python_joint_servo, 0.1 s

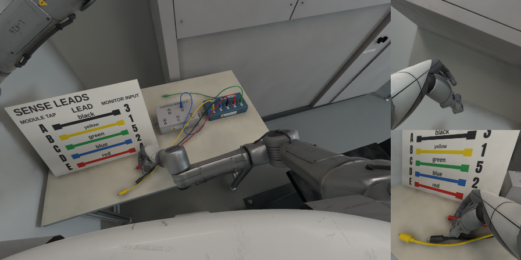R joints 39 19 -92 102 -2 -47 110, 397 187 3, -24 52 -82, 94 35 -5, 0, tips 18 41 122, 19 63 122, 7 47 72, -11 44 64. L joints 65 47 -38 119 11 -103 33, 704 250 549, 51 50 -70, -85 18 -49, 13, tips 16 -30 122, 18 -71 124, 6 -47 80, -11 -44 71. Torso joints 862. Base. Head -7 58. Camera 124 -7 695, 52 -6 -85, -12 -99 0
right.servo_j([0.677, 0.323, -1.608, 1.776, -0.043, -0.825, 1.912])
right.gripper.move(0.000)
right.move_thumb(0.018, 0.041, 0.122)
right.move_index(0.019, 0.063, 0.122)
right.move_middle(0.007, 0.047, 0.072)
right.move_ring(-0.011, 0.044, 0.064)
left.servo_j([1.128, 0.812, -0.667, 2.073, 0.186, -1.797, 0.579])
left.gripper.move(0.013)
left.move_thumb(0.016, -0.030, 0.122)
left.move_index(0.018, -0.071, 0.124)
left.move_middle(0.006, -0.047, 0.080)
left.move_ring(-0.011, -0.044, 0.071)
torso.move(0.862)
base.move(0.000, 0.000, 0.000)
head.move(-0.117, 1.012)

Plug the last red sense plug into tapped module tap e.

right.servo_j([0.687, 0.329, -1.604, 1.804, -0.029, -0.847, 1.908])
right.gripper.move(0.001)
right.move_thumb(0.021, 0.064, 0.111)
right.move_index(0.023, 0.042, 0.111)
right.move_middle(0.007, 0.047, 0.069)
right.move_ring(-0.011, 0.045, 0.061)
left.move_thumb(0.016, -0.029, 0.122)
left.move_middle(0.007, -0.047, 0.080)
head.move(-0.116, 1.012)
